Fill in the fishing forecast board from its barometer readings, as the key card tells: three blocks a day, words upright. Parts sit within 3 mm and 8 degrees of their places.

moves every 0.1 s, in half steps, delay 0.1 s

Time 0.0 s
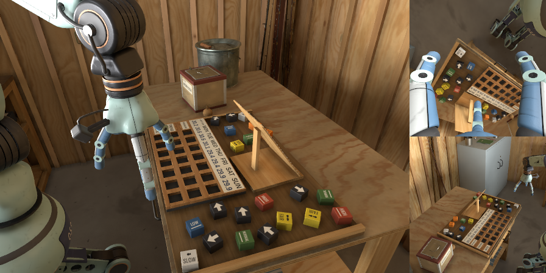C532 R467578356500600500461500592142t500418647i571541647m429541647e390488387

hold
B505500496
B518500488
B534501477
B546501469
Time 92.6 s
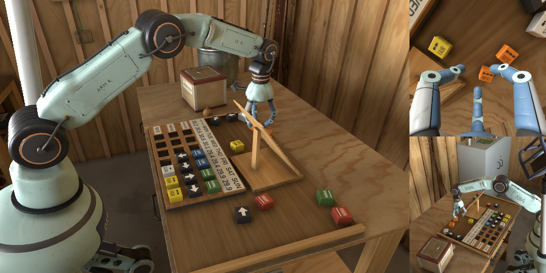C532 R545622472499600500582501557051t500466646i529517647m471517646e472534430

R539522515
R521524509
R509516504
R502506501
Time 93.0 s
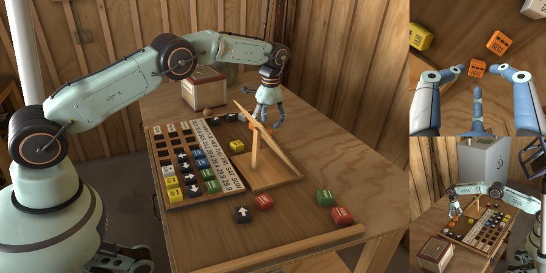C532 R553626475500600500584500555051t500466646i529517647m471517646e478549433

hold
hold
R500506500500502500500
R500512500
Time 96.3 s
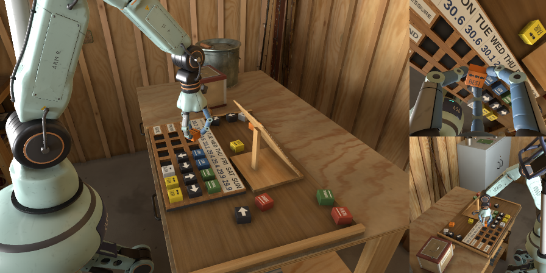C532 R485619451501600501550500413039t500472647i524514647m475514646e437497412

R427502432499564502500
R435504438499556502500
R445510448499540502500
R459514461500522502500
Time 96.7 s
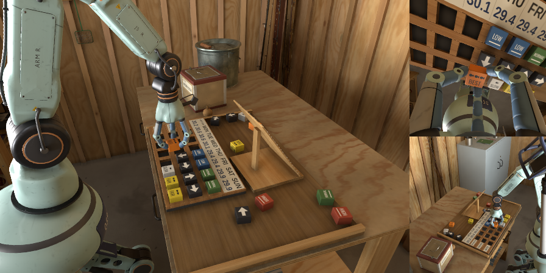C532 R469619437500600500507500400039t500472647i524514647m475514646e426491402

R473520476
R486522487498502500500
R495518495
R500512500
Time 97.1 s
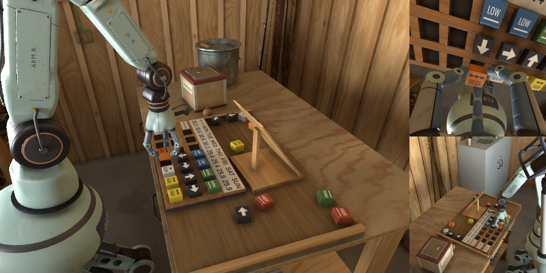C532 R464623432500600500501500400039t500472647i524514647m475514646e424490401

R500508500
R500504500
R500502500
hold
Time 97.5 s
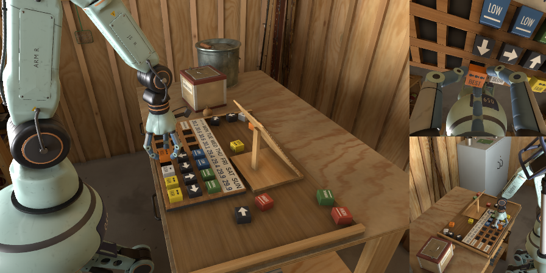C532 R464625432500600500501500400039t500472647i524514647m475514646e425491402

Rt500505498m506499498
hold
hold
R500504500500498500500
R500510500500496500500t500504499m505497499
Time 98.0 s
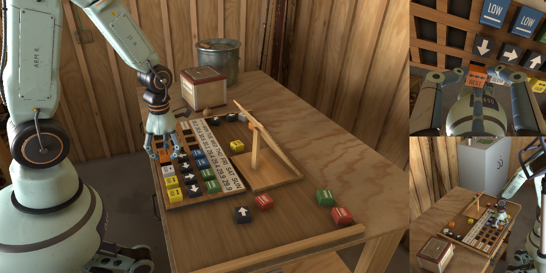C532 R464625432500600500501500400039t500473646i524514647m476515646e426491402

R500514500
R500516500
R500516500
R500516500
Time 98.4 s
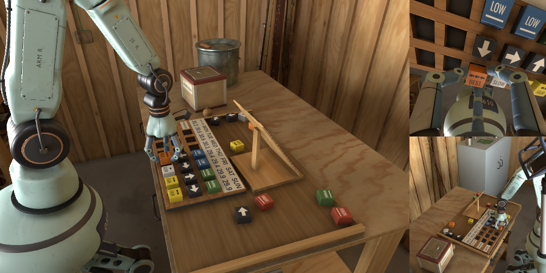C532 R464627432500600500503500400039t500473646i524514647m476514647e428492403

R500514500
R500512498t500503499i496498499m504498499
R500508500t500501500i499499500m501499500
R500504500t500499500i501501500m499501500
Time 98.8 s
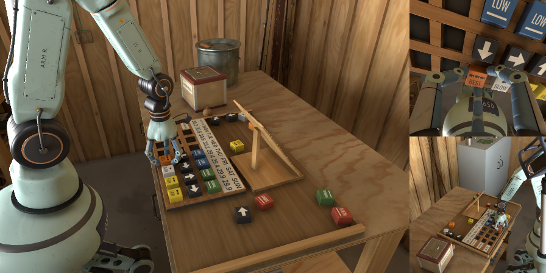C532 R464631432500600500503500400039t500472647i524514647m476514647e431493405

Rt500497500i503502500m497502500
Rt500496500i503502500
hold
hold
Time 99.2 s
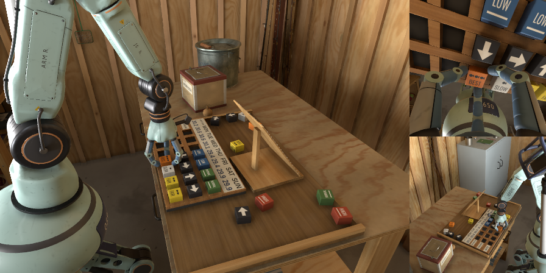C532 R464631432500600500503500400045t500470647i526515647m473515647e431493405

hold
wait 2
R500480500
R505462495
R523454469500502500500
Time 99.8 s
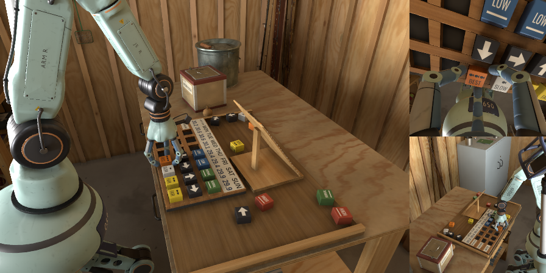C532 R464631432500600500503500400047t500468647i527516647m473516647e430492405

R541458444500506500500t500498500i502501500m498501500
R558472427500512500500
R564488418500516500500
R567498413500520500500
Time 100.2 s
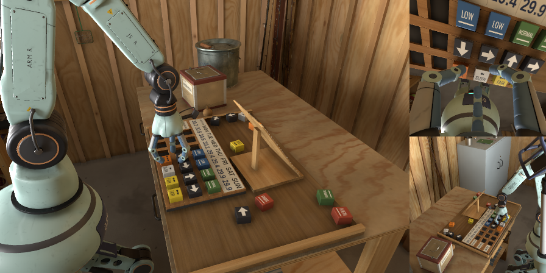C532 R470622424500600500500500400049t500467647i528517647m472516647e424490399

R568502412498522499500
R567502413498522499500
R567502413498522499500
R567502413498522499500
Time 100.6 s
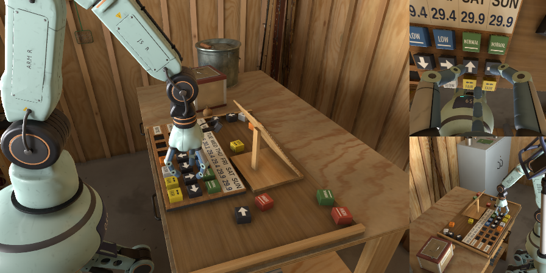C532 R485621405500600501485501401052t500466647i529517647m471517647e431492397

R568502412498522500500
R567502415498522500500
R569502416498522499500
R576500427498522499500
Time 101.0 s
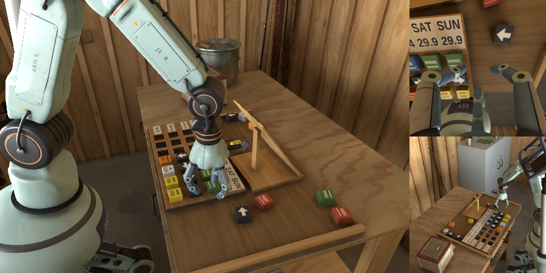C532 R501621384499600501466500406052t500466647i529517647m471517647e441496393

R587500443500522498500
R598502473500522498500
R605502500498522500500
R602500521498522500500
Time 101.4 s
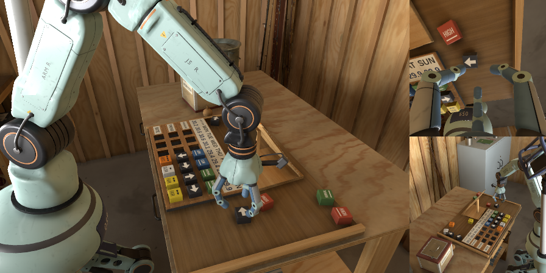C532 R519621372500600501451501413052t500466647i529517647m471517647e454503387

R603500533500522498500
R603500538500522498500
R603502538500522498500
R601502538501522498500
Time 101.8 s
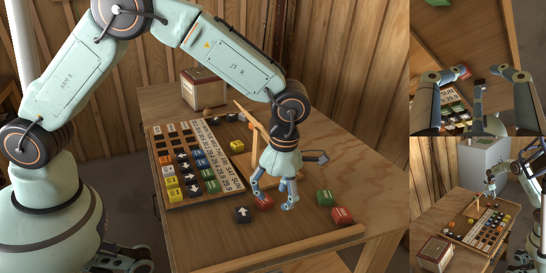C532 R542621378499600500437499422052t500466647i529517647m471517647e468515388

R601500538501520498500
R600502536500518498500
R595506533500516498500
R578510530501510498500
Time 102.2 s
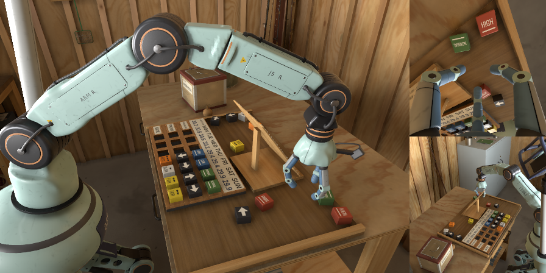C532 R564621386499600500426499433052t500466647i529517647m471517647e481533390

R557516521501504498500
R536520513
R520522507
R509516502
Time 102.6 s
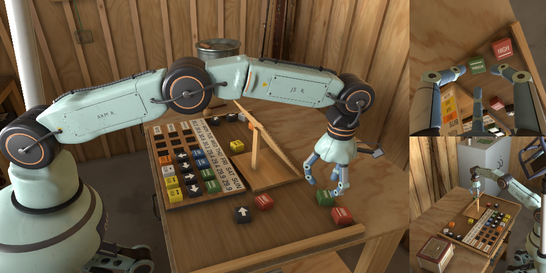C532 R577625391500600500423500437052t500466647i529517647m471517647e490554392

hold
hold
R500500500
hold
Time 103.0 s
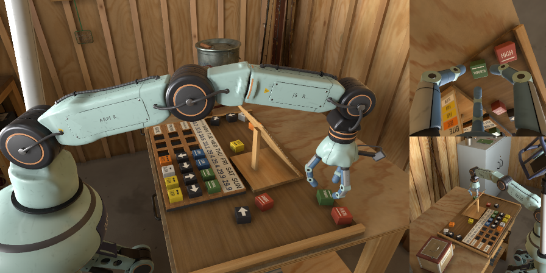C532 R578627391500600500423500436052t500466647i529517647m471517647e491557392

hold
R500506502500502500500
R502512501
R502518501
R500522500
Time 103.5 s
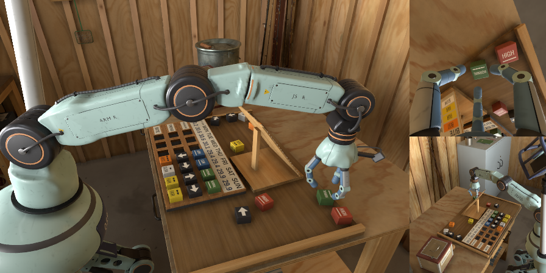C532 R578628391500600500422500437052t500466647i529517647m471517647e491558392

R500524500
R500522500t500506500i495497500m505497500
R500514500
R500508500i495497500m505497500
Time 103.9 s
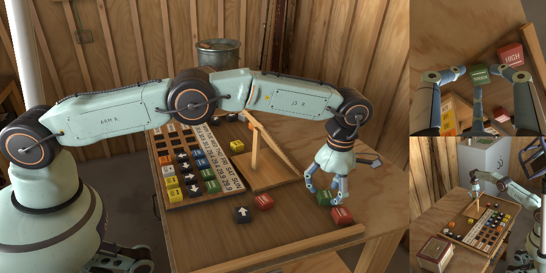C532 R578633391500600500422500437050t500467647i529517647m471517647e492560392

Rt500506500i495497500m505497500
Rt500506500i497498500m505497500
Rt500503499i495497498m504497498
Rt500504498i494496497m506496497
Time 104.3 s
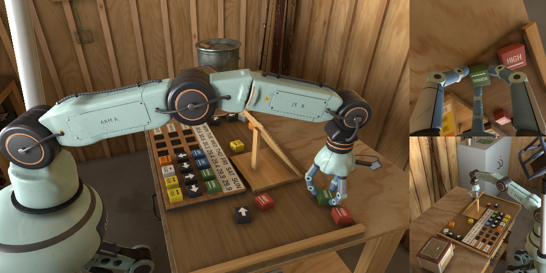C532 R578634391500600500422501437040t500473648i525515648m476514648e492560392

R500498500
R500482500m505497498
R498460499i495497498
R483438492500498500500
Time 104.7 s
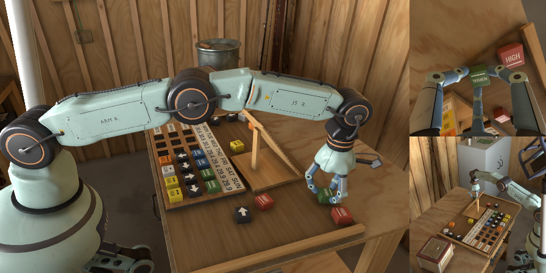C532 R578633391500600500422500437039t500472647i524514647m476514647e491559392

R465430484500492500500
R439446472500476500500
R418470461500458500500
R406488456498442500500
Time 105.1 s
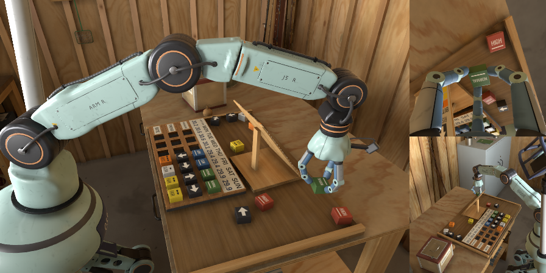C532 R568619387501600500431501428039t500472647i524514647m476514647e485540391

R402498455499430502500
R404500454499426502500
R406500456500426502500
R407500458500426502500
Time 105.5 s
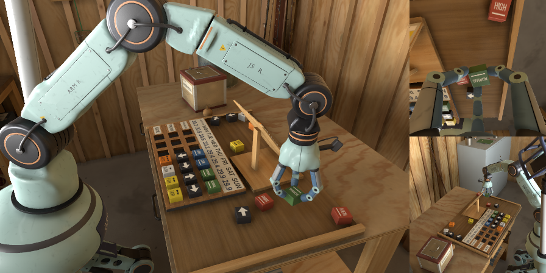C532 R547618377501600500476500403039t500472647i524514647m476514647e471519388

R407500458498426500500
R405500460498426500500
R403500469499424502500
R409500498500426502500
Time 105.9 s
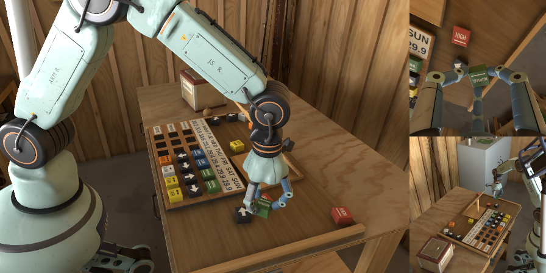C532 R527618368501600500531500405039t500472647i524514647m476514647e458507386

R413500532500424502500
R434500566498424500500
R454500588498426500500
R465500598500426502500
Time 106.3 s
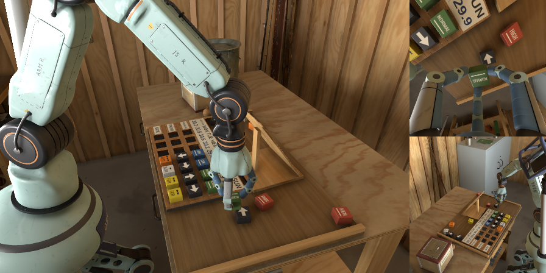C532 R510618377501600500578499437039t500472647i524514647m476514647e447499389

R467500599500426502500
R467500599500426502500
R469500597500426502500
R469500597502426501500
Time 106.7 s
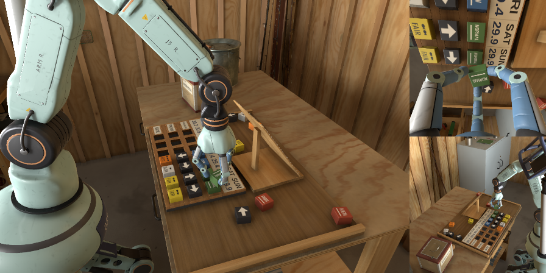C532 R503618399500600499599500488039t500472647i524514647m476514647e441496396

R469500599502426500500
R467500599502426500500
R467500597500428502500
R467500597500426502500
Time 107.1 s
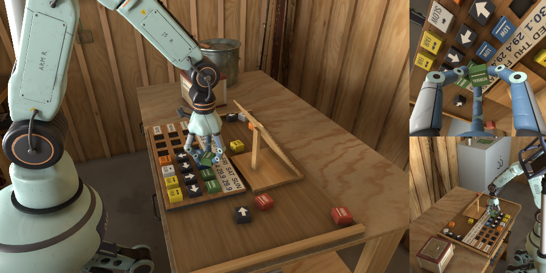C532 R496618420500600499590500543039t500472647i524514647m476514647e437495401

R469500599502428501500
R469500597502438501500
R471504588502452500500
R475510572502470500500
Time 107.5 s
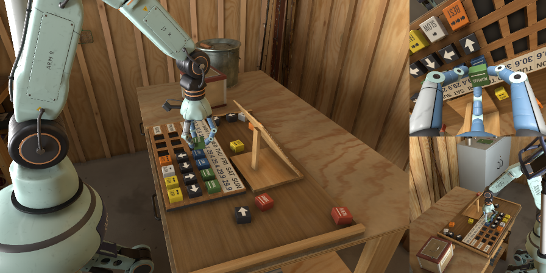C532 R489619441500600499558501581039t500472647i524514647m476514647e437495407

R481514556502486501500
R489518536502494501500
R494522518i496496498
R498520507
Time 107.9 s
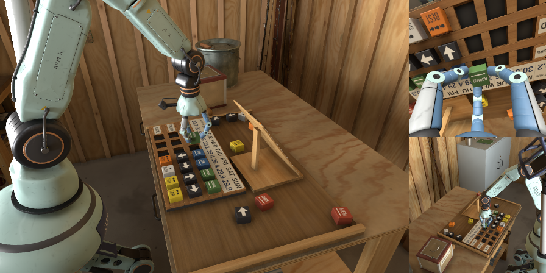C532 R486622452500600500549500587039t500472647i524514647m476514647e438497412

R500514502
R500508500
hold
hold
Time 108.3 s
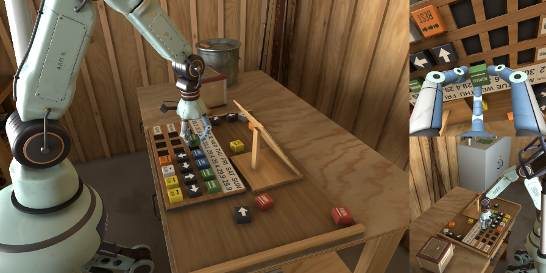C532 R486625453500600500549500587039t500472647i524514646m476514647e440499414

R500500500
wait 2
R500506500500502500500
R501510498
R501514498500502500500t500505498i495498499m504496498
R500516500
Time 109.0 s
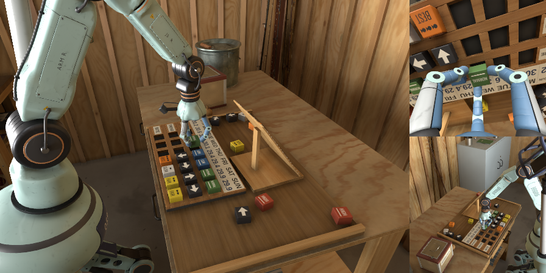C532 R486626453500600500550500587039t500472647i524514646m476514647e441499414

R500516500
R500516500
R500514500
R500512500t500503499i497497499m503498499
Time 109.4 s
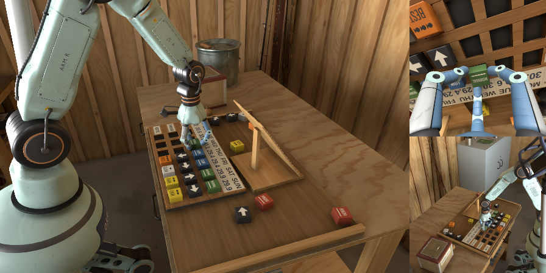C532 R486629453500600500550500587039t500473646i524514647m476514646e443501416

R500508500t500501500i499499500m501499500
R500504500t500499500i501501500m499500500
R500502500t500497500i503502500m497501500
Rt500497500m497502500
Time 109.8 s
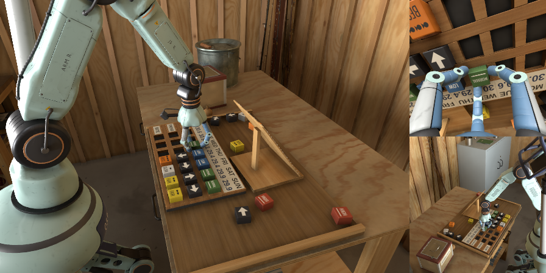C532 R486631453500600500550500587041t500472647i525515647m475514647e444501417

hold
Rt500498500m499501500
R500496500
R501480498
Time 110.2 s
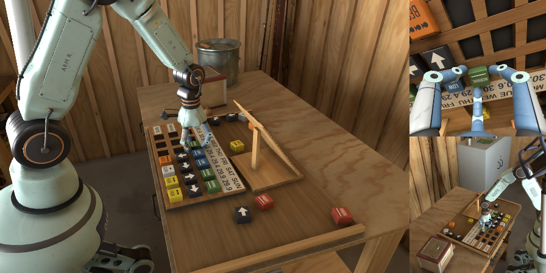C532 R486631453500600500550500587047t500469647i527516647m473516647e444501417

R504462491
R511454462500502500500
R519456429500504500500t500498500i502501500m498501500
R526472407498506500500
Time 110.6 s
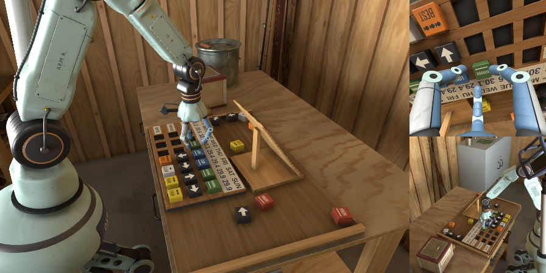C532 R487625449500600501551500586047t500468647i527516647m473516647e440498412

R529490396498510500500
R532498393498510499500
R531500393498510499500
R530500391498510500500
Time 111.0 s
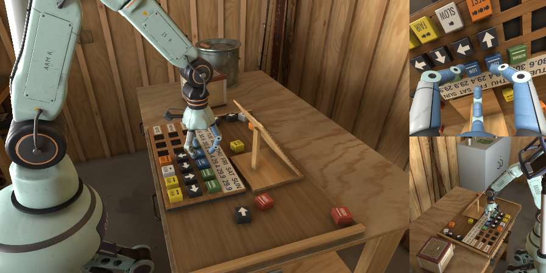C532 R493621427500600500556500583051t500466647i529517647m471517647e437495404

R531500393500510500500
R532500391498510499500
R532500391498512499500
R531500393498512500500
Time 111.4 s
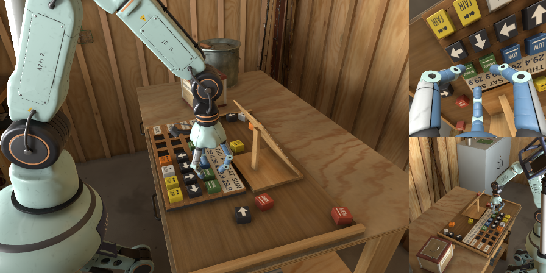C532 R499621404500600501562499579051t500466647i529517647m471517647e439495398

R531502393498510500500
R537502396498510499500
R546500406498510499500
R570500449498510500500
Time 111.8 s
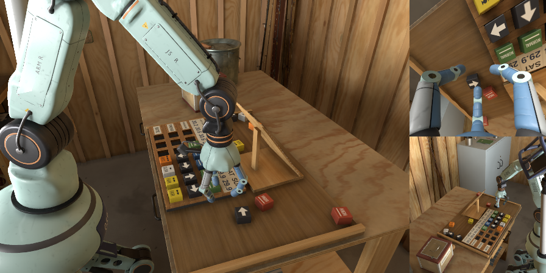C532 R506621381500600501568500573051t500466647i529517647m471517647e445498391

R589502500498510500500
R592504538498510499500
R581506558500508498500
R564510556500506498500
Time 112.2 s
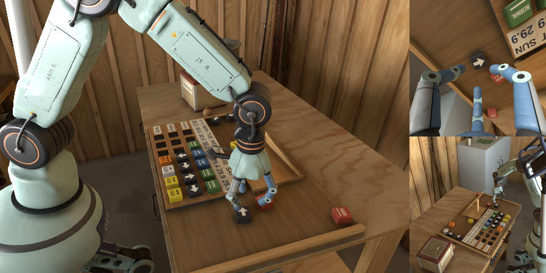C532 R524621377500600500574500568051t500466647i529517647m471517647e456505389

R548516543
R532522527
R516524514
R505516505
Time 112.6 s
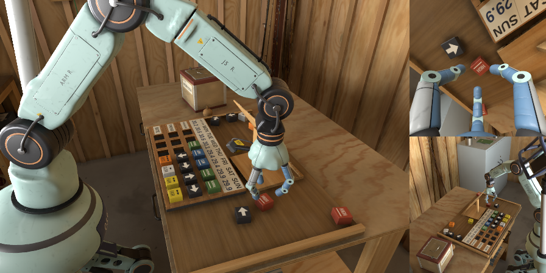C532 R535624387500600499575501566051t500466647i529517647m471517647e464512392

R500508502
R500502500
hold
hold
R501506498
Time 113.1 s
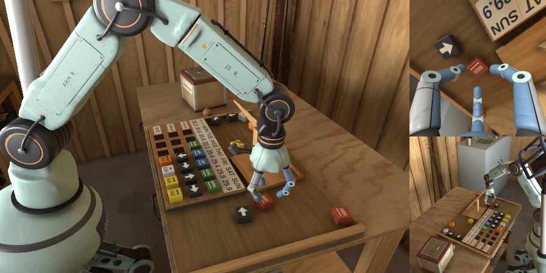C532 R536627387500600499575500566051t500466647i529517647m471517647e465513393

R501512498500502500500
R502520500
R502524500
R500526500
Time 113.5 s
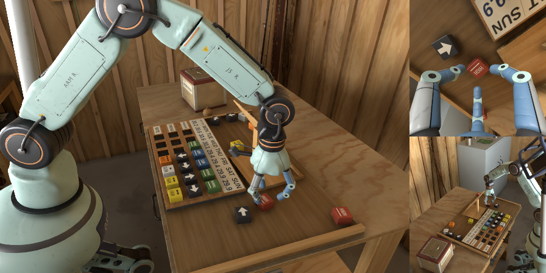C532 R536629387500600500576500565051t500466647i529517647m471517647e466514392

R500524500t500505500i495497500m505497500
R500516500
R500508500t500505500i495497500
R500504500t500505500i495496500m505497500
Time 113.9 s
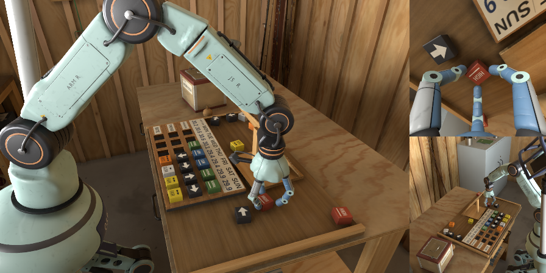C532 R536634387500600500576500565045t500469647i526516647m474515647e469516392

Rt500505500i495496500m505497500
Rt500502499i496498498m504498499
Rt500504498i494497497m505497497
R500498500
